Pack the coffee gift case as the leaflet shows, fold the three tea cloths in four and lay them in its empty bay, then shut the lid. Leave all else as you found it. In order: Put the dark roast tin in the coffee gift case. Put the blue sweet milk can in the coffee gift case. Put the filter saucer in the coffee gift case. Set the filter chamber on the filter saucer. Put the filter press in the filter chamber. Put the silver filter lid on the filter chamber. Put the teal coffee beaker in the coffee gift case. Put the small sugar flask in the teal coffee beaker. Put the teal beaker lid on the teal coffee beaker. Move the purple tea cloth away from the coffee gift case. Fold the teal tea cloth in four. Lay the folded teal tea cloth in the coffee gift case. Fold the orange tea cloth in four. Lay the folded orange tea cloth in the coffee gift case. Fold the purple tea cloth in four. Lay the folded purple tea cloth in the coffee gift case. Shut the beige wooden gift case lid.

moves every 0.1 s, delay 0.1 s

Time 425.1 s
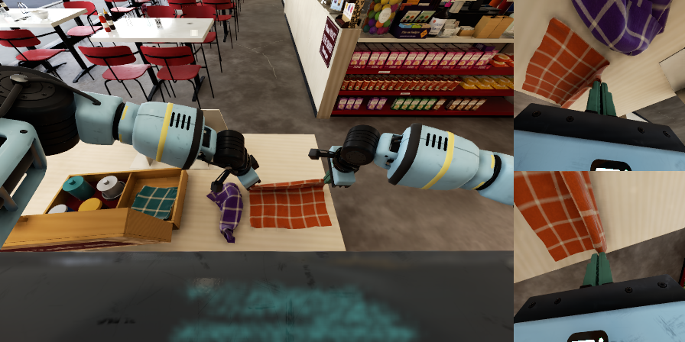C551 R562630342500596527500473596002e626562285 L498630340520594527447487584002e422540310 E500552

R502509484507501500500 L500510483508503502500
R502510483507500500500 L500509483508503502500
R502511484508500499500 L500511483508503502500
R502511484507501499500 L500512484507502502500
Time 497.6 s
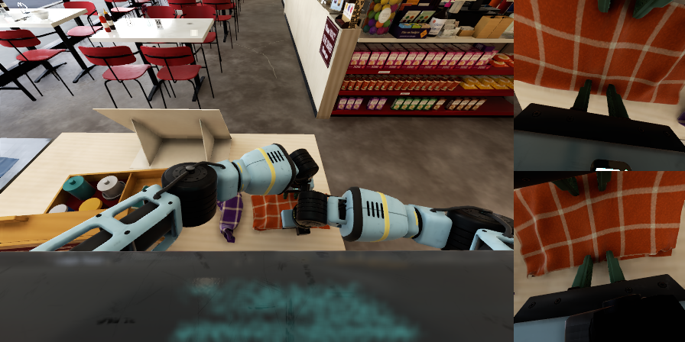C551 R534655316498597523600500509026e609590284 L534655343500599510400500500026e472576299 E500552

hold
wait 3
R500501500500500500496 L500502500500500500496
hold
hold
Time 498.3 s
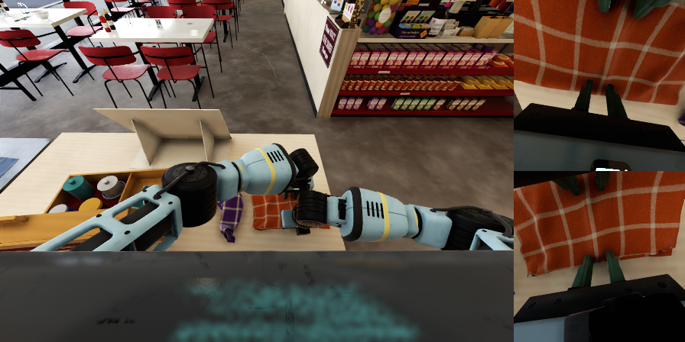C551 R534655315498597523600500509022e609590283 L534655343500599510400500500022e472576299 E500552

hold
R500501500500500500495 L499502500500500500495
hold
hold
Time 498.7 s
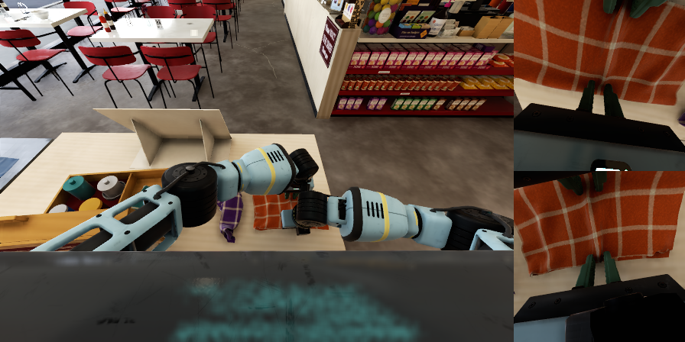C551 R534655315498597523600500509018e609590283 L534655343500599510400500500018e471576299 E500552

hold
R501501500500500500494 L500502500500499500494
hold
hold
